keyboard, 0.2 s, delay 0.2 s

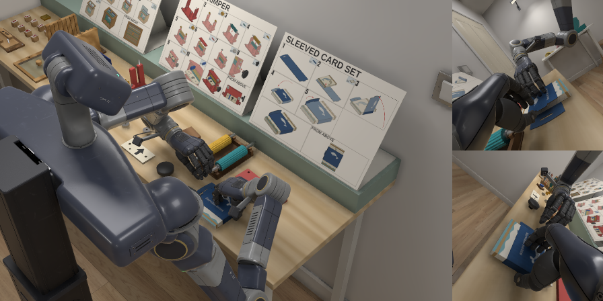R -5 1221 1093, -13 98 14, -68 -19 71, 56, tips 15 12 124, 21 82 125, 4 82 126, -13 83 122, -28 84 109. L -86 1196 1203, 44 76 -47, -53 65 55, 10, tips 15 -34 123, 21 -58 125, 4 -60 125, -13 -62 122, -28 -64 109. Base. Camera 2067, 0 67 74, 100 1 0

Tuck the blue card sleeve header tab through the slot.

R> x1 L> a1 f8 s3 z4
